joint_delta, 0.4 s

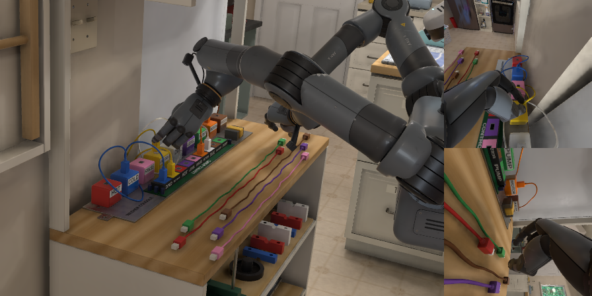R joints 134 75 -135 131 -125 98 -101, 446 -348 49, -7 -76 -64, 92 -29 25, 17, tips 17 23 124, 26 70 125, 6 44 75, -13 40 67. L joints 115 19 -104 53 -93 91 -13, 677 -15 85, 65 -6 -76, 14 -97 20, 0, tips 18 -37 124, 24 -55 124, 6 -43 75, -13 -40 66. Torso joints 455. Base. Camera 162 1356 607, 24 -91 -34, -95 -29 8

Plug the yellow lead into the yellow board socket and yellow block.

R498497501495501497497501t500500500i500500501m500500500r500500499 L487495495499498493503500t499489497i499508497m500500497r500500497 T499 B500500500
